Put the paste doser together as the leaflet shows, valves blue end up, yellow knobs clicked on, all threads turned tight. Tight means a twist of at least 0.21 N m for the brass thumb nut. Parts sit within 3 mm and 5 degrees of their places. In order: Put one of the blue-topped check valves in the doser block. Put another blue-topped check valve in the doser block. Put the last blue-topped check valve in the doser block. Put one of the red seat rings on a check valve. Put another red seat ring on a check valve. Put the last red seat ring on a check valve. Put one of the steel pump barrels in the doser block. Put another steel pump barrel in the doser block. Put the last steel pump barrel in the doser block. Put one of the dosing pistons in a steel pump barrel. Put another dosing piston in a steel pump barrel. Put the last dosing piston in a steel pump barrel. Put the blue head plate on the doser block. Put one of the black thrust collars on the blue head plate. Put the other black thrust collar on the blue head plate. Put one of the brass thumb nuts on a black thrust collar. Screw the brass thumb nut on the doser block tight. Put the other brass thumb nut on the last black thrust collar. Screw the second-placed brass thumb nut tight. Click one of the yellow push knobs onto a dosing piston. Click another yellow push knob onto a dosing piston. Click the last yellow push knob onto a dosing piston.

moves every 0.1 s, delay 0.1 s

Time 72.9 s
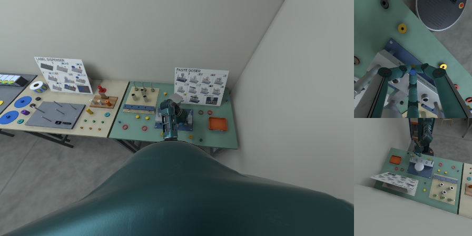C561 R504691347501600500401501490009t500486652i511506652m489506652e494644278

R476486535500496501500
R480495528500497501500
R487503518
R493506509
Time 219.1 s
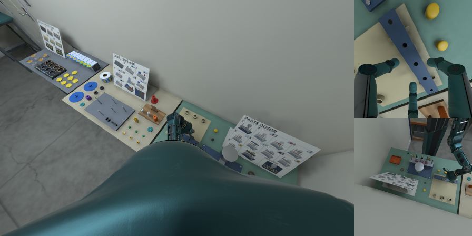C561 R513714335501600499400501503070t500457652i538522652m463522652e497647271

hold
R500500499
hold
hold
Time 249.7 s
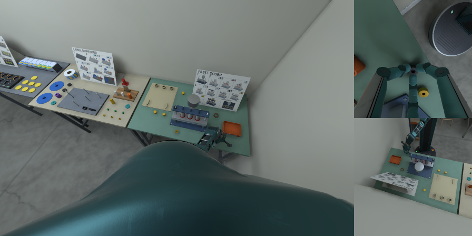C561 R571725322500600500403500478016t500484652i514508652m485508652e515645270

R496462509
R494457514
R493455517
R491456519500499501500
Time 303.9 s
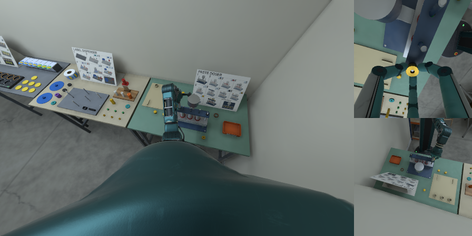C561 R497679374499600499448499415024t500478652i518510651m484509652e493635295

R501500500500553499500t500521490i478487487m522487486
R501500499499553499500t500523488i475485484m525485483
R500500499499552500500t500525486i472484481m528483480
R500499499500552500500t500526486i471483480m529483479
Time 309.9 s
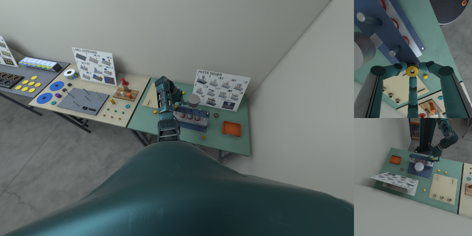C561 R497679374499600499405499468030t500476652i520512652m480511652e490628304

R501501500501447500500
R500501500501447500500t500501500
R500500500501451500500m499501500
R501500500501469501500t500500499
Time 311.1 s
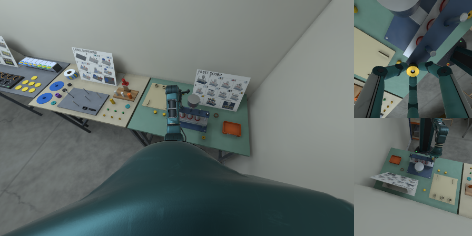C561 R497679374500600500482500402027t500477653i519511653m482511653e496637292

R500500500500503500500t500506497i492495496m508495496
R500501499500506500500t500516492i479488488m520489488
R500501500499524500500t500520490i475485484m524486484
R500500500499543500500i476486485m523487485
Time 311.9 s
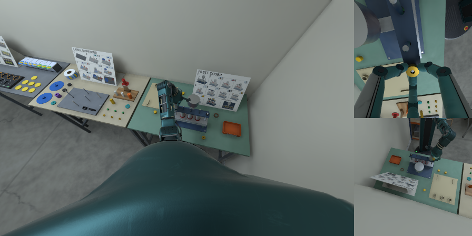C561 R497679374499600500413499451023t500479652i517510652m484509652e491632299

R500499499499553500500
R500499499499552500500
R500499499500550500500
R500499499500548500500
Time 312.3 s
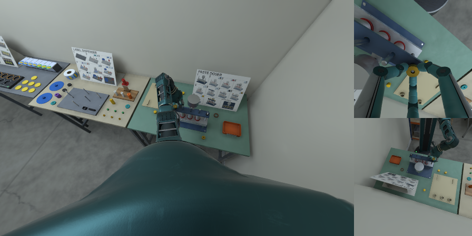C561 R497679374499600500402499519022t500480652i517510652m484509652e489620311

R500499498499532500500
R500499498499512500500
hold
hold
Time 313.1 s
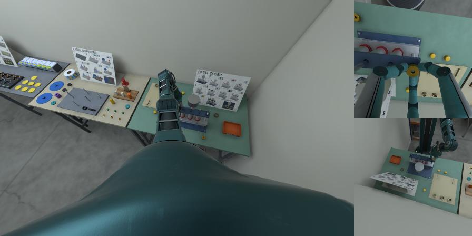C561 R497679374500600500420500560025t500479652i518510653m482510653e490608320

R499500499500475501500t500498499i501501499m500500499
R499500500500456500500t500498499i502501499m500500499
R499501500501448500500t500497500i502501500m499501499
R500501499501446500500i502501500
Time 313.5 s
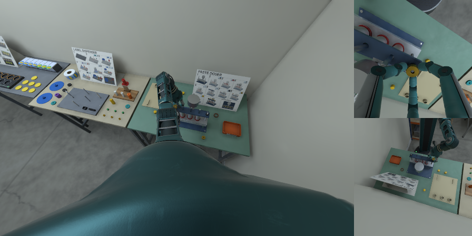C561 R497679374499600500402499519030t500476652i520511652m481511653e489617314

R500500499501445499500
R500500500501446499500i501501500m497501500
R501500500500447500500
R501500500500447500500
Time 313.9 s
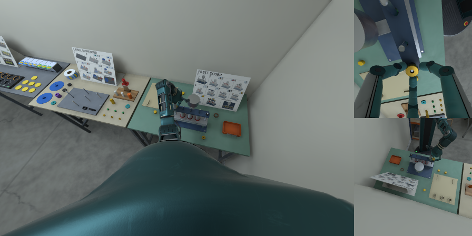C561 R497679374500600499419499441033t500475652i521512652m479512652e490631301

R501500500501447500500
R501500500501451500500
R501500500501470501500
R501500500500489501500
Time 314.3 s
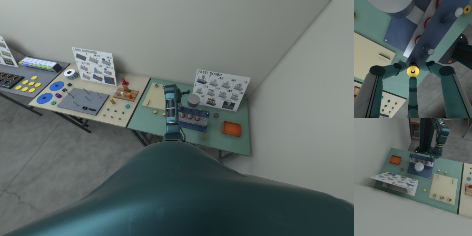C561 R497679374500600500480500402034t500475652i522513652m478513652e495636293

R500500500500498500500
hold
Rt500502500i498499500m502499500
R500500499500502500500t500504500i496498500m504498500
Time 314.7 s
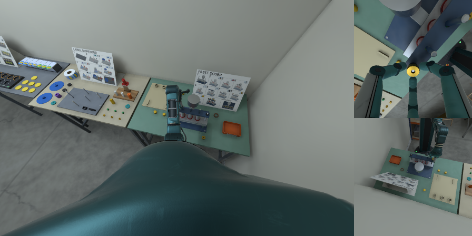C561 R497679374500600500485500401034t500475652i522513652m478513652e496637292

R501500499500503500500t500504500
R500500500500503500500t500504500i496498500m504498500
R500500500500503500500t500499500i501500500m504498500
Rm504498500
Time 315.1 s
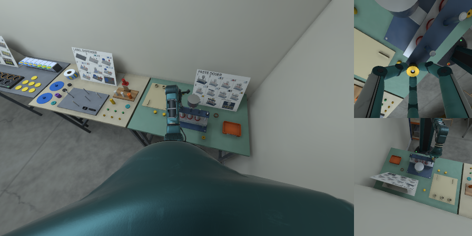C561 R497679374500600500481500402027t500478653i519511653m482511653e496637292

R500501500500506500500t500506498i492495497m506496497
R500501500499524500500t500515494i482489491m516491491
R500500500499543500500t500518492i478488488m520489488
R500500500500551500500t500520491i477487487m522487486
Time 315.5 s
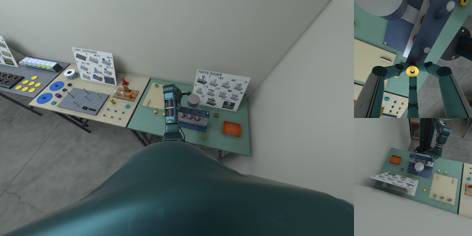C561 R497679374499600499456499410024t500478652i517510652m484509652e495636294

R501500500500553499500
R501500500500553499500m521488487
R501500500500553500500t500521490i477487486m523487486
R501500500500553500500t500523488i475485483m526485482
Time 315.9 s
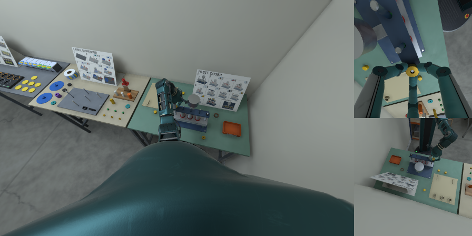C561 R497679374499600500405499469023t500479652i517510652m484509652e490630302

R500500500499553500500t500525486i472484480m529483479
R500499499499551500500t500526486i470483479m530482478
R500499499500548500500
R500499499500533500500m530482478
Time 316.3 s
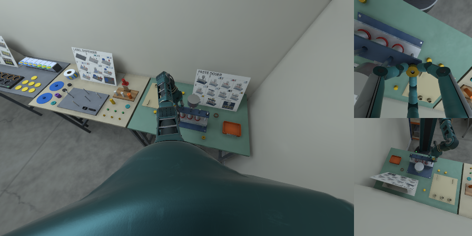C561 R497679374499600501410499544023t500479652i516510652m483510652e489616314

R500499499499514500500
hold
hold
Rt500523488i475486483m526484482
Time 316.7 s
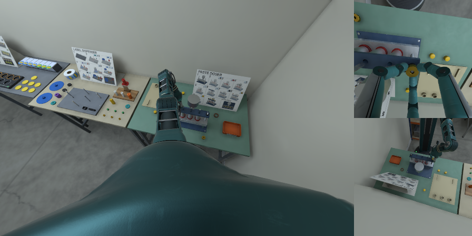C561 R497679374500600500421500561023t500479652i516509652m483510652e490607320

R501498499t500510496i489494494m512493494
Rt500499500i501500500m501500500
R501498500501497500500i501501500m500500499
R501498500501478500500t500498500i502501500m500500499
R501499500500457501500t500498500i502501500m499500500
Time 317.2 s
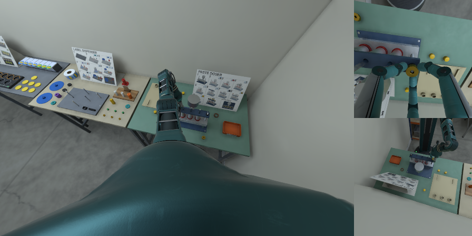C561 R497679374500600500417499556028t500476653i518510652m481511652e490608320

R500499499500447500500t500496500i504502500m497502500
R500500499501445500500i505503500m495503500
R500501499501445500500
R500499500501449499500
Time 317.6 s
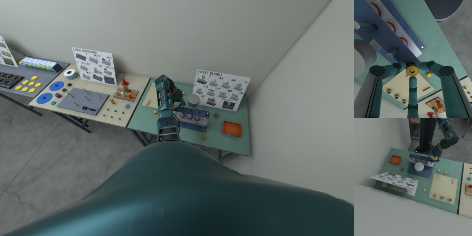C561 R497678374499600500400499490034t500473653i521512652m478512652e489625307

R501493500500469499500
R502486499500490500500
R505478498
R510472494500502500500
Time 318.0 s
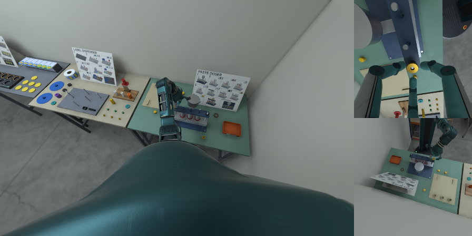C561 R497674374500600500417499444039t500472653i524514652m476514652e491631300

R521474484500503500500
R532482475
R537497469
R537511467
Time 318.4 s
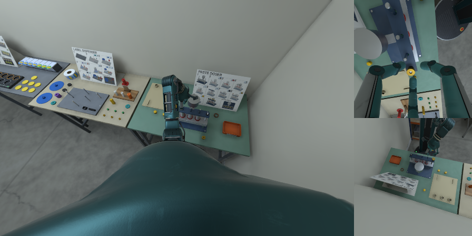C561 R508665365500600500415500447039t500472653i524514652m476514652e495634297

R535522469
R532527471
R530531473
R528534475
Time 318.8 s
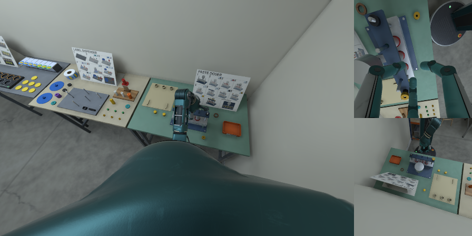C561 R523675352499600500415499447039t500472653i524514652m476514652e501641284

R528537476
R527539477
R526539479
R526540481500501500500
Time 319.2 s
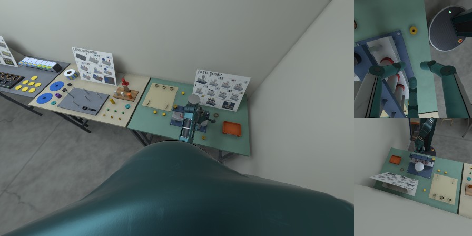C561 R535691341499600499415499447039t500472653i524514652m476514652e503646271

R526540483500502500500
R525541484500502499500
R523539487501503499500
R521534490501503499500
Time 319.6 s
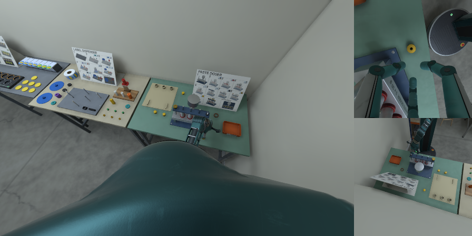C561 R545707334499600499414498449039t500472653i524514652m476514652e505648265

R516526494500503499500
R510517498500502499500
R504508500
hold
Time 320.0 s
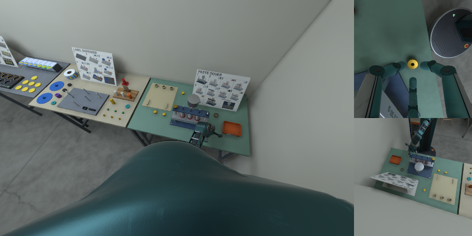C561 R552719332499600499412499452039t500472653i524514652m476514652e507647266

hold
R500500500
hold
hold
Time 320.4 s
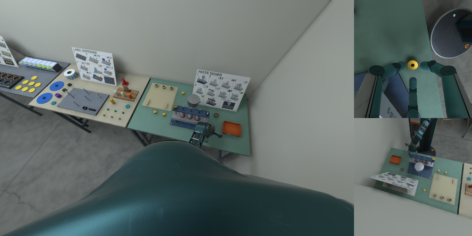C561 R553720332500600500412500452039t500472653i524514652m476514652e507647266

R500508500
R501515499
R501516499
R500513500
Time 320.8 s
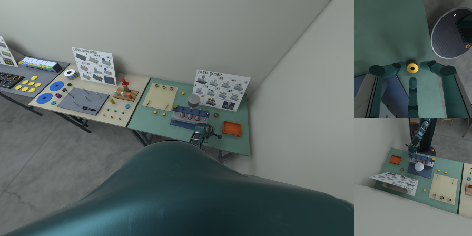C561 R553724331500600499412499452039t500472653i524514652m476514652e508647267

hold
hold
R500500500
hold
hold
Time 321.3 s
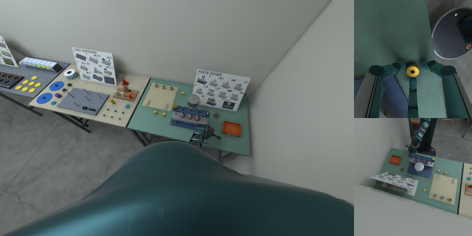C561 R553727331500600500412499452039t500472653i524514652m476514652e508647268

hold
Rt500506499i496498500m504498500
hold
Rt500505500m504498500
Rt500504500i496498500m504498500
Rt500504500i496498500m504498500
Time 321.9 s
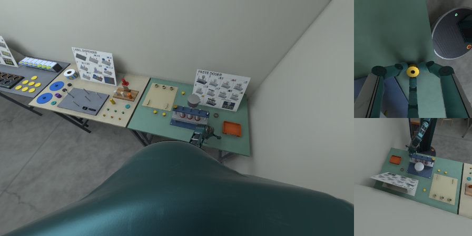C561 R553727331500600500412500452031t500477652i521512652m479512652e508647268

Rt500499500m504498500
Rt500503498i496498498m504498498
Rt500511495i487493493m513492493
Rt500518492i479488488m521488488
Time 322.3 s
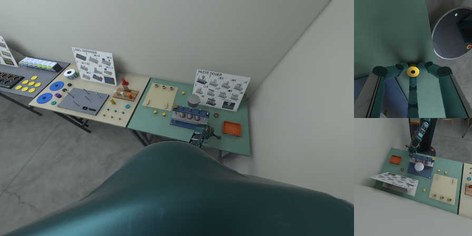C561 R553726331500600500412500452026t500479652i518510652m481511652e508647268

Rt500519491i478487486m523487486
R500496500501500499500
R500490500
R500481502500498500500
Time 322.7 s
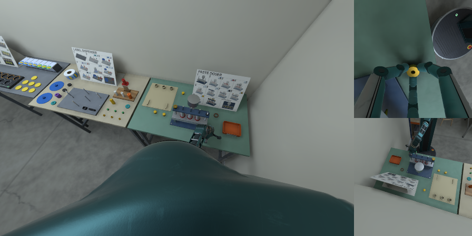C561 R553725331500600500412501452023t500481652i517510651m482510652e508647267

R500470504500495500500
R500461506500494500500
R500454509500493500500
R500450513500492500500
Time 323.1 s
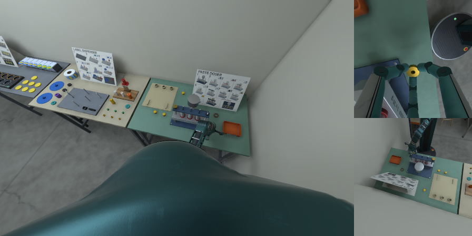C561 R553711333501600501416501446023t500481652i517510651m482510652e507647265

R500450514499492500500
R501450515499492501500
R501450518500492501500
R502452521500491500500
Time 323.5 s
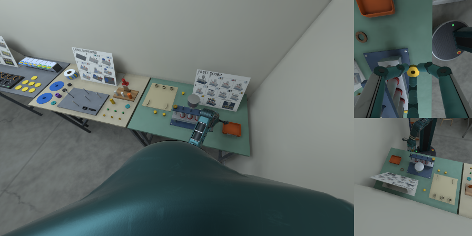C561 R553689340501600501423501436023t500481652i517510651m482510652e509646270

R502455525500490500500
R502466530500490501500
R502482535500489500500
R501497531500490500500
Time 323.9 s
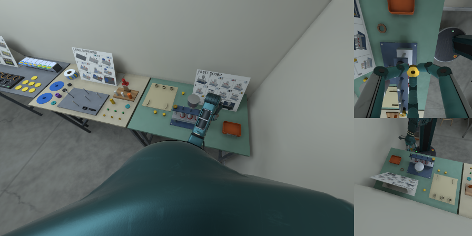C561 R554672350500600501432501426023t500481652i517510651m482510652e515641282

R501508521500493500500
R501510510500496500500
R500505503
hold
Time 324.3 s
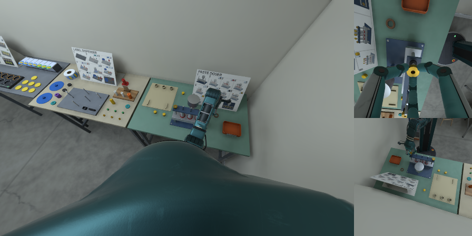C561 R554674359500600500441500419023t500481652i517510651m482510652e517637288

hold
hold
hold
hold
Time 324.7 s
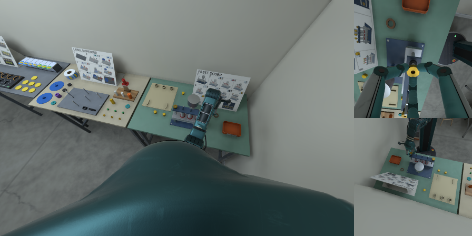C561 R554674360500600500441501419023t500481652i517510651m482510652e517637288

hold
R500501500
R500503500
R500505500
R500506500i479487487m522486486
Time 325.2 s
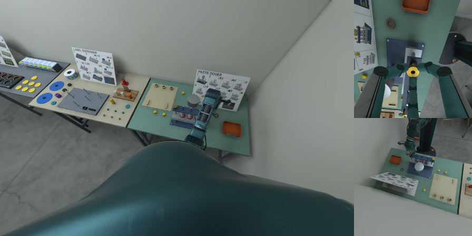C561 R554675360500600501441501419023t500481652i517510651m482510652e517637288

R500505500
R500504500
R500503500
hold
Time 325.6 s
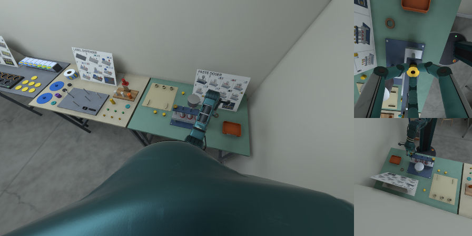C561 R554677360500600500441501419023t500481652i517510651m482510652e517637288

hold
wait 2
R499500500500501500500i479487487m522486486
R499500500500506500500i479487487m522486486
R499500500499524500500i479487487m522486486
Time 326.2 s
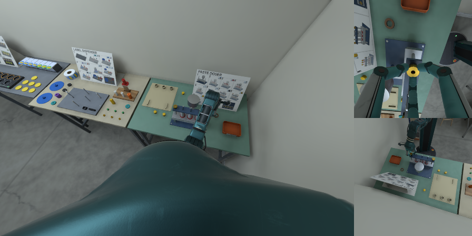C561 R554678360500600501441501419023t500481652i517510651m483510652e516637287

R499500500499542501500i479487487m522486486
R499500501500550500500i479487487m522486486
R499500501500552499500i479487487m522486486
R499500501500553500500i479487487m522486486
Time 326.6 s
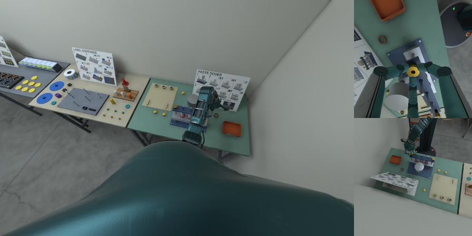C561 R554678360500600500405500470023t500481652i517510651m483510651e515635293

R499500501499553500500i479487487m522486486
R499500501499552500500i479487487m522486486
R499500501499552500500i479487487m522486486
R499500501499553500500i479487488m521486487
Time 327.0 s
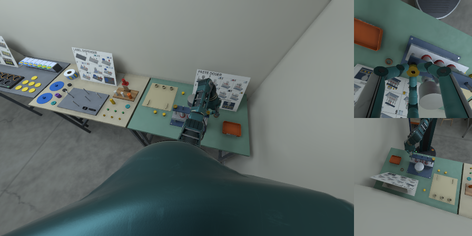C561 R554678360500600501412500547023t500481652i517510651m483510651e517625304

R500499501499549500500i479487488m521486487
R500499501499530500500i479487488m521486487
R500499501500511500500i479486487m521486486
Ri479486487m521486487
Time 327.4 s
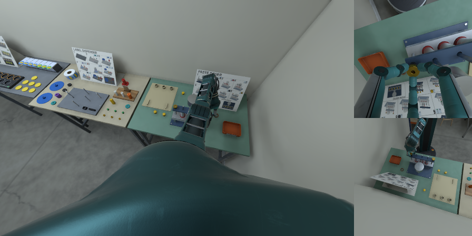C561 R554678359501600500451501587023t500481652i517510652m483510651e522611314

Ri479486487m521486487
Ri479486487m521486486
Ri479486487m521486486
Ri479486487m521486487
Ri479486487m521486487
Rt500514494i484489491m516489491
R500500501500498500500t500505498i494496497m506496497
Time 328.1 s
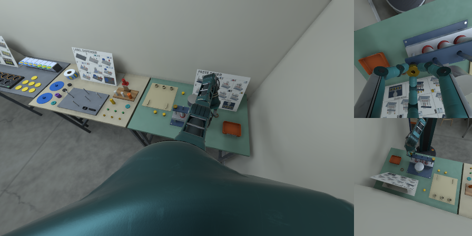C561 R554678360500600500452500588023t500481652i517510652m483510651e523611314

R500500501500497500500t500499500i501500500m499500500
R500500501500497500500t500499500
R500500501500494500500t500499500i501501500m499501500
R500500501500477500500t500498500i502501500m498501500
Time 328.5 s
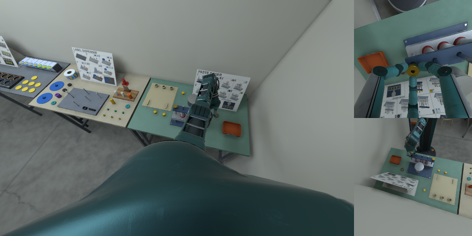C561 R554678360500600500449500586027t500478652i519511652m481511652e522612314

R499501500500458501500t500498499
R499501499500450500500
R499500499500449499500
R500500499500449500500t500499500
